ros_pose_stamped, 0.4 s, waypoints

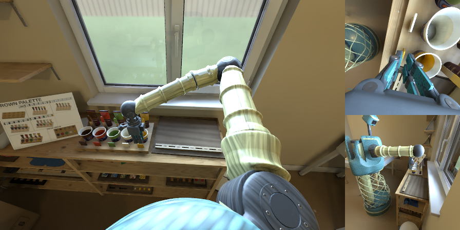R 622 -177 115, 1 0 -100, 77 -64 1, 13. Base. Head -37 42. Camera 118 -51 743, 60 -44 -67, -60 -80 0
pose: {position: {x: 0.6224, y: -0.1771, z: 0.1150}, orientation: {x: 0.905, y: 0.425, z: 0.002, w: 0.003}}
gripper: {position: 0.0130}
base: {forward: 0.0000, left: 0.0000, turn_left: 0.000}
head: {pan: -0.639, tilt: 0.732}

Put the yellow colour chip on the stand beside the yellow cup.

pose: {position: {x: 0.6187, y: -0.1831, z: 0.2018}, orientation: {x: 0.905, y: 0.425, z: 0.000, w: 0.003}}
gripper: {position: 0.0510}
base: {forward: 0.0000, left: 0.0001, turn_left: 0.000}
